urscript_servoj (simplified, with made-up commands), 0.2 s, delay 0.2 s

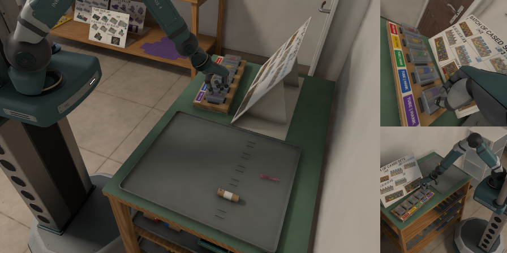R joints -33 37 113 -6 0, 517 318 68, 0 0 -100, 84 55 0, 5, tips 15 32 124, 16 60 125, 6 44 74. Torso joints 627. Base. Camera 712 -539 694, -24 69 -68, 95 33 0
servoj([-0.5807, 0.6377, 1.9703, -0.1131, 0.0004])
rq_move(242)
set_thumb([0.015, 0.032, 0.124])
set_index([0.016, 0.060, 0.125])
set_middle([0.006, 0.044, 0.074])
set_torso([0.627])
set_base([0.000, 0.000, 0.0000])

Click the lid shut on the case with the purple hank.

servoj([-0.6335, 0.6381, 1.8932, -0.0330, -0.0041])
rq_move(243)
set_thumb([0.015, 0.033, 0.125])
set_index([0.016, 0.062, 0.126])
set_middle([0.006, 0.043, 0.074])
set_base([0.000, 0.000, 0.0002])
